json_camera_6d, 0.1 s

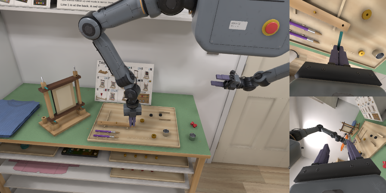R 417 -96 1126, -99 -11 -10, -14 47 87, 56. L -72 153 1088, -5 85 52, 99 -4 15, 7. Base. Camera 1593, 5 -85 -52
{"right": {"position": [0.417, -0.096, 1.126], "rotation": [0.047, -0.875, 0.481, -0.141, 0.471, 0.871], "gripper": 0.056}, "left": {"position": [-0.072, 0.153, 1.088], "rotation": [-0.152, -0.525, 0.837, 0.987, -0.038, 0.155], "gripper": 0.007}, "base": [0.000, 0.000, 0.000]}

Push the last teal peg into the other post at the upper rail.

{"right": {"position": [0.417, -0.096, 1.126], "rotation": [0.047, -0.876, 0.481, -0.142, 0.470, 0.871], "gripper": 0.056}, "left": {"position": [-0.133, 0.107, 1.100], "rotation": [-0.305, -0.511, 0.804, 0.951, -0.116, 0.288], "gripper": 0.000}, "base": [0.000, 0.000, 0.000]}
